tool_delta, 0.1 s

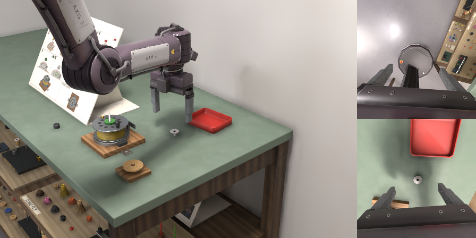R -27 555 1132, 0 100 0, 81 0 -59, 101. L -658 433 771, 0 100 0, 64 0 77, 110. Base. Camera 623, -1 45 89, 100 2 0

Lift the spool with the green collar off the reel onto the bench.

R480482464500499508509 L500500500500500500500 B500500500
